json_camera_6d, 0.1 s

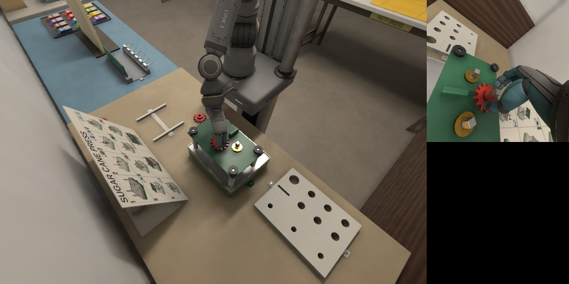R 21 -10 624, 1 57 82, 16 81 -56, 40, tips 13 11 104, 18 64 105, 3 64 105. Base. Camera 718, -1 -55 -83
{"arm": {"position": [0.021, -0.010, 0.624], "rotation": [0.987, -0.136, 0.088, 0.162, 0.811, -0.562], "gripper": 0.040, "thumb": [0.013, 0.011, 0.104], "index": [0.018, 0.064, 0.105], "middle": [0.003, 0.064, 0.105]}, "base": [0.000, 0.000, 0.000]}

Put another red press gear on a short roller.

{"arm": {"position": [0.018, -0.035, 0.597], "rotation": [0.982, -0.157, 0.103, 0.188, 0.808, -0.559], "gripper": 0.054, "thumb": [0.012, 0.006, 0.104], "index": [0.018, 0.072, 0.106], "middle": [0.004, 0.072, 0.105]}, "base": [0.000, 0.000, 0.000]}
